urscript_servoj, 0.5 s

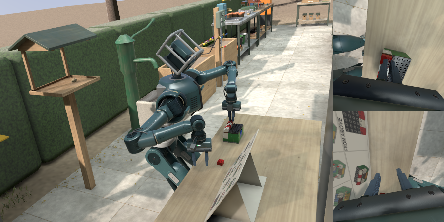R joints 117 114 -107 135 -92 102 -76, 235 -425 136, 1 0 -100, -99 -14 -1, 46. L joints 99 45 -104 132 -90 81 -13, 317 144 107, -1 0 -100, 99 -15 -1, 9. Torso joints 299. Base. Camera 527 -1619 917, -32 87 -38, 95 30 -10
servoj([2.0387, 1.9915, -1.8740, 2.3628, -1.6131, 1.7839, -1.3207]) # right
rq_move(149) # right
servoj([1.7290, 0.7939, -1.8096, 2.3091, -1.5633, 1.4088, -0.2187]) # left
rq_move(235) # left
set_torso([0.299])
set_base([0.000, 0.000, 0.0000])

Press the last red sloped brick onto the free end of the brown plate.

servoj([2.0385, 1.9848, -1.8762, 2.3595, -1.6121, 1.7830, -1.3175]) # right
servoj([1.6880, 0.7896, -1.8361, 2.2976, -1.6180, 1.3842, -0.2188]) # left
rq_move(255) # left
set_base([0.000, 0.000, -0.0002])
